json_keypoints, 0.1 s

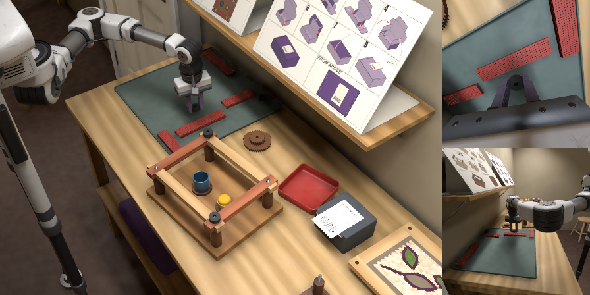R 683 -71 863, 1 0 -100, -98 19 -1, 28. Base. Camera 49 -1279 2018, 37 61 -70, 83 -55 -4
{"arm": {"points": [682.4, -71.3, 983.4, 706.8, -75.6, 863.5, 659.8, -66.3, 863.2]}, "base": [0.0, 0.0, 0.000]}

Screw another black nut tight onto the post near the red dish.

{"arm": {"points": [667.1, -104.8, 1004.4, 684.8, -105.1, 884.3, 649.2, -104.5, 884.4]}, "base": [-0.2, 0.0, 0.000]}
